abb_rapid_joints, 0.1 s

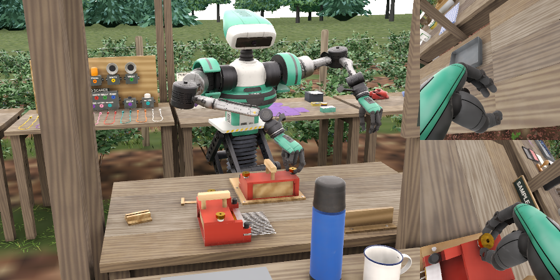R joints 92 41 -100 96 69 -45 31, 553 -70 938, -1 0 -100, 83 56 -1, 19, tips 14 30 124, 24 64 125, 7 63 125, -10 40 58, -21 40 52. L joints 32 103 -34 126 69 -49 45, 432 378 1008, 0 2 -100, -100 -8 0, 32, tips 15 -23 124, 24 -70 126, 6 -70 125, -10 -40 66, -21 -39 59. Torso joints 293. Base. Camera 1880 -911 1505, -90 35 -28, 37 93 -3
T_ROB_R: MoveAbsJ [92.3,40.8,-100.2,96.2,69.3,-45.5,30.6], vmax, fine, tool0;
T_ROB_R: g_MoveTo 18.7;
T_ROB_R: Set_thumb [13.7,29.7,124.0];
T_ROB_R: Set_index [23.7,64.2,125.4];
T_ROB_R: Set_middle [6.5,62.6,124.7];
T_ROB_R: Set_ring [-10.0,40.3,57.7];
T_ROB_R: Set_little [-21.3,40.3,52.3];
T_ROB_L: MoveAbsJ [31.6,103.3,-34.5,126.1,69.1,-49.1,45.5], vmax, fine, tool0;
T_ROB_L: g_MoveTo 31.9;
T_ROB_L: Set_thumb [15.0,-23.1,124.4];
T_ROB_L: Set_index [24.1,-70.2,125.8];
T_ROB_L: Set_middle [6.1,-69.9,125.0];
T_ROB_L: Set_ring [-10.0,-40.2,65.7];
T_ROB_L: Set_little [-21.1,-38.9,59.3];
Set_torso [292.9];
Set_base [0.0,0.0,0.0];

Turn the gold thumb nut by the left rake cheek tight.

T_ROB_R: MoveAbsJ [91.7,37.0,-99.7,99.6,51.9,-60.5,66.3], vmax, fine, tool0;
T_ROB_R: g_MoveTo 3.8;
T_ROB_R: Set_thumb [17.2,42.5,119.9];
T_ROB_R: Set_index [22.2,54.8,122.6];
T_ROB_R: Set_middle [6.4,57.7,122.8];
T_ROB_R: Set_ring [-9.5,41.2,56.9];
T_ROB_R: Set_little [-21.1,41.0,51.2];
T_ROB_L: MoveAbsJ [31.5,103.3,-34.5,126.0,69.1,-49.0,45.4], vmax, fine, tool0;
T_ROB_L: g_MoveTo 31.8;
T_ROB_L: Set_thumb [15.3,-22.6,124.3];
T_ROB_L: Set_index [24.1,-71.1,125.0];
T_ROB_L: Set_middle [6.1,-70.6,125.0];
T_ROB_L: Set_ring [-10.0,-40.4,65.4];
T_ROB_L: Set_little [-20.7,-38.9,59.2];
